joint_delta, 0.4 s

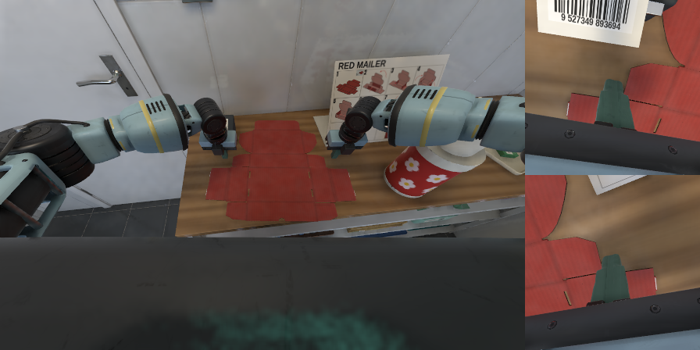R joints 113 40 -117 87 85 -59 49, 569 -267 49, 16 -1 -99, 1 -100 2, 0. L joints 97 27 -93 83 70 -74 59, 571 141 45, 18 0 -98, 0 -100 0, 0. Torso joints 454. Base. Head 0 57. Camera 155 0 555, 54 0 -84, 0 -100 0

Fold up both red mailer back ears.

R476488471488458563531501 L478491475482466549513501 T499
